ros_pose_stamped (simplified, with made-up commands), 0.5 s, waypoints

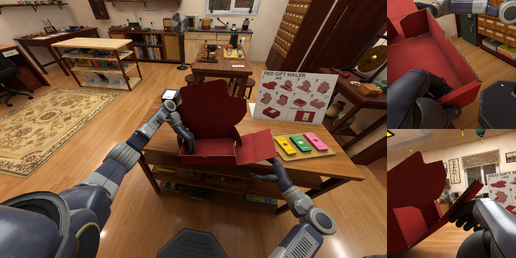R 422 -200 904, 49 77 -42, 77 -16 61, 70, tips 15 4 124, 21 89 125, 4 89 125, -12 90 122, -27 90 109. L 475 112 847, -48 1 -88, 23 97 -11, 3, tips 20 -48 123, 22 -67 124, 4 -66 123, -12 -65 121, -28 -66 109. Base. Camera 111 12 1393, 70 10 -71, 14 -99 0
right_pose: {position: {x: 0.4223, y: -0.1999, z: 0.9045}, orientation: {x: -0.540, y: -0.646, z: -0.535, w: 0.071}}
right_gripper: {position: 0.0703}
right_thumb: {thumb_x: 0.0149, thumb_y: 0.0039, thumb_z: 0.1244}
right_index: {index_x: 0.0211, index_y: 0.0892, index_z: 0.1253}
right_middle: {middle_x: 0.0041, middle_y: 0.0893, middle_z: 0.1251}
right_ring: {ring_x: -0.0122, ring_y: 0.0898, ring_z: 0.1216}
right_little: {little_x: -0.0267, little_y: 0.0898, little_z: 0.1089}
left_pose: {position: {x: 0.4747, y: 0.1121, z: 0.8470}, orientation: {x: -0.123, y: -0.961, z: 0.024, w: 0.245}}
left_gripper: {position: 0.0035}
left_thumb: {thumb_x: 0.0199, thumb_y: -0.0479, thumb_z: 0.1230}
left_index: {index_x: 0.0218, index_y: -0.0666, index_z: 0.1243}
left_middle: {middle_x: 0.0042, middle_y: -0.0662, middle_z: 0.1226}
left_ring: {ring_x: -0.0120, ring_y: -0.0650, ring_z: 0.1210}
left_little: {little_x: -0.0277, little_y: -0.0661, little_z: 0.1090}
base: {forward: 0.0000, left: 0.0000, turn_left: 0.000}

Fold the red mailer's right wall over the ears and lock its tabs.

right_pose: {position: {x: 0.4230, y: -0.1996, z: 0.9041}, orientation: {x: -0.540, y: -0.647, z: -0.534, w: 0.071}}
right_gripper: {position: 0.0706}
right_thumb: {thumb_x: 0.0152, thumb_y: 0.0033, thumb_z: 0.1243}
right_index: {index_x: 0.0216, index_y: 0.0892, index_z: 0.1253}
right_middle: {middle_x: 0.0042, middle_y: 0.0889, middle_z: 0.1251}
right_ring: {ring_x: -0.0122, ring_y: 0.0894, ring_z: 0.1216}
right_little: {little_x: -0.0272, little_y: 0.0913, little_z: 0.1086}
left_pose: {position: {x: 0.4917, y: 0.0943, z: 0.8739}, orientation: {x: -0.089, y: -0.984, z: 0.010, w: 0.153}}
left_gripper: {position: 0.0110}
left_thumb: {thumb_x: 0.0203, thumb_y: -0.0435, thumb_z: 0.1239}
left_index: {index_x: 0.0219, index_y: -0.0715, index_z: 0.1248}
left_middle: {middle_x: 0.0041, middle_y: -0.0700, middle_z: 0.1232}
left_ring: {ring_x: -0.0122, ring_y: -0.0696, ring_z: 0.1213}
left_little: {little_x: -0.0278, little_y: -0.0706, little_z: 0.1090}
base: {forward: 0.0001, left: 0.0001, turn_left: 0.000}
